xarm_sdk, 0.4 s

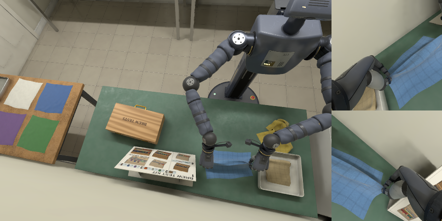R 691 -288 877, -1 2 -100, 100 7 -1, 0, tips 15 38 125, 17 51 126, 7 45 63, -10 43 56, -22 42 51. L 663 -47 882, 0 -7 -100, -100 3 0, 0, tips 16 -38 123, 17 -53 124, 7 -45 63, -10 -43 56, -22 -42 51. Base. Camera 782 -423 1960, -33 -15 -93, -16 98 -10
right.set_servo_cartesian([691.4, -288.1, 877.1, -179.6, -1.0, 93.9])
right.set_gripper_position(0)
right.move_thumb(15.3, 37.6, 124.7)
right.move_index(16.6, 51.2, 125.6)
right.move_middle(6.7, 44.7, 62.6)
right.move_ring(-10.2, 42.8, 55.7)
right.move_little(-21.8, 41.8, 51.2)
left.set_servo_cartesian([662.7, -47.1, 881.6, 179.9, -4.2, -91.5])
left.set_gripper_position(0)
left.move_thumb(16.0, -38.2, 122.7)
left.move_index(16.6, -53.3, 123.9)
left.move_middle(7.0, -44.8, 63.2)
left.move_ring(-10.0, -42.8, 55.8)
left.move_little(-22.0, -41.9, 51.1)
base.move(0.0, 0.0, 0.0)

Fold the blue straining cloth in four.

right.set_servo_cartesian([688.1, -287.5, 907.4, -180.0, -2.8, 100.4])
right.move_thumb(16.1, 49.1, 121.0)
right.move_index(18.4, 38.7, 121.0)
right.move_middle(6.7, 44.7, 62.5)
right.move_ring(-10.6, 42.6, 55.8)
right.move_little(-21.3, 41.5, 51.6)
left.set_servo_cartesian([650.1, -45.4, 918.2, 179.7, -3.0, -88.9])
left.set_gripper_position(5)
left.move_thumb(15.9, -43.6, 120.9)
left.move_index(17.4, -48.4, 122.2)
left.move_middle(6.9, -44.8, 63.1)
left.move_ring(-10.1, -43.1, 56.2)
left.move_little(-21.6, -42.1, 51.7)
base.move(0.1, 0.0, 0.0)
